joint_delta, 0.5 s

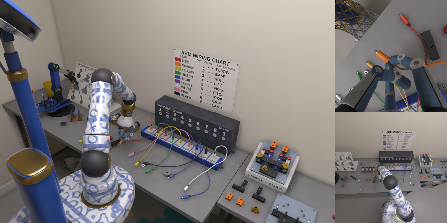R joints -39 41 -12 98 20 57 -3, 412 248 909, -28 2 -96, 91 33 -25, 14, tips 0 28 102, 8 0 142, -9 0 142. Torso joints 575. Base. Camera -372 -681 1841, 67 52 -53, 62 -79 1

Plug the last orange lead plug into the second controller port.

R577473560481391439105501t500499499i484497491m516498491 B500500500
